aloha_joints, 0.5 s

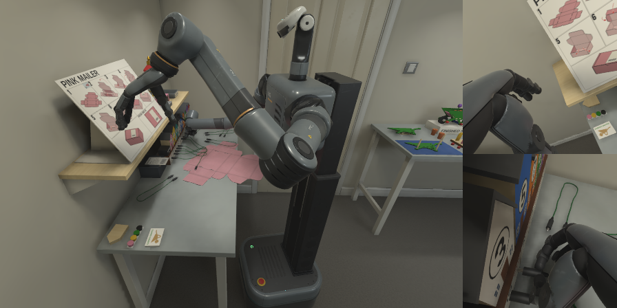R joints 16 32 14 57 -2 -66 107, 521 -663 24, 42 4 -91, -37 -91 -21, 1, tips 18 32 108, 25 54 109, 6 45 64, -14 43 56. L joints 62 72 -22 117 74 -101 50, 556 241 523, 0 0 -100, -100 0 0, 96, tips 17 13 122, 29 -106 123, 6 -107 125, -18 -107 121. Torso joints 735. Base. Camera 428 817 743, -13 -85 -51, -99 15 0
[1.084, 1.252, -0.379, 2.041, 1.295, -1.762, 0.870, 1.00, 0.017, 0.013, 0.122, 0.029, -0.106, 0.123, 0.006, -0.107, 0.125, -0.018, -0.107, 0.121, 0.278, 0.554, 0.242, 1.002, -0.036, -1.161, 1.859, 0.01, 0.018, 0.032, 0.108, 0.025, 0.054, 0.109, 0.006, 0.045, 0.064, -0.014, 0.043, 0.056, 0.735, 0.000, 0.000, 0.000]

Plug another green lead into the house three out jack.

[1.085, 1.251, -0.380, 2.039, 1.294, -1.762, 0.869, 1.00, 0.017, 0.013, 0.122, 0.029, -0.106, 0.123, 0.006, -0.107, 0.125, -0.018, -0.107, 0.121, 0.290, 0.555, 0.237, 0.985, -0.037, -1.153, 1.862, 0.00, 0.019, 0.041, 0.105, 0.024, 0.044, 0.103, 0.006, 0.045, 0.064, -0.014, 0.043, 0.056, 0.735, 0.000, 0.000, 0.000]
